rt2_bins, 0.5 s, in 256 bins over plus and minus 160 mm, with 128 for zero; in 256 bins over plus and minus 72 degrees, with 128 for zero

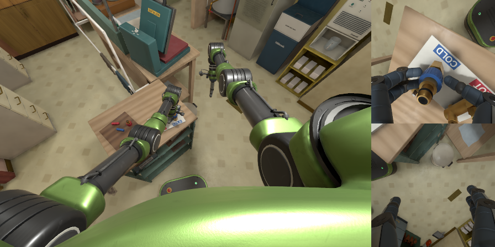R 689 -328 166, 10 -2 -100, 97 -21 10, 126, tips 0 -75 146, 12 74 147, -12 74 147. L 576 -55 57, 16 -14 -98, -74 64 -21, 37, tips 0 28 129, 12 -27 130, -12 -27 131. Base. Camera 97 -17 919, 42 -10 -90, -23 -97 0

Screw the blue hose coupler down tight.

0 128 128 128 128 128 128 0 128 128 128 128 128 128 128 128 128 128 129 128 129 128 225 181 128 128 128 128 128 128 128 128 128 128 128 128
